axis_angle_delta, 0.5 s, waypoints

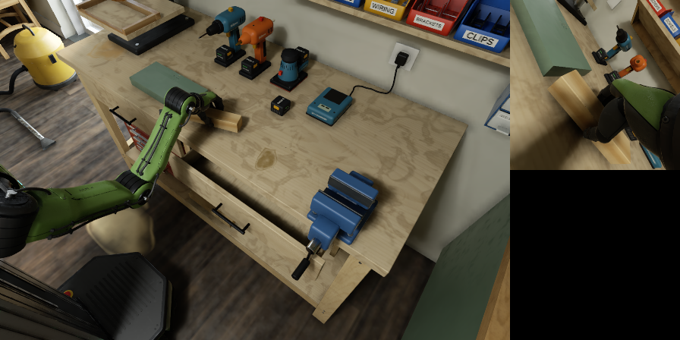R 686 -86 912, 27 -18 -95, 86 49 15, 39, tips 16 18 124, 22 73 125, 4 71 125, -12 69 122. Camera 163 -702 1651, 47 38 -80, 63 -78 -1

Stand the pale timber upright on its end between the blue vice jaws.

position: -1.2 -0.1 5.3; rotation: 0.79 -0.61 0.06 0.6; gripper: 2.5; thumb: 0.4 4.6 -1.8; index: -0.1 -2.7 -0.9; middle: 0.0 -1.4 -0.5; ring: 0.0 -0.6 -0.1
